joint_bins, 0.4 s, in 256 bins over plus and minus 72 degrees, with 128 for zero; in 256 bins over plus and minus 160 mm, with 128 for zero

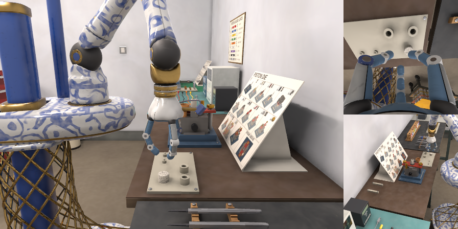R joints 33 38 -32 114 33 38 53, 280 -359 86, 0 1 -100, -75 -66 -1, 38, tips 0 -27 147, 23 14 147, -23 13 147. Torso joints 571. Base. Camera 156 -967 337, 22 95 -24, 97 -23 -1

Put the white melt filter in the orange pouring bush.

134 136 131 124 132 125 124 67 128 128 128 128 128 128 128 128 128 128 128 128 128
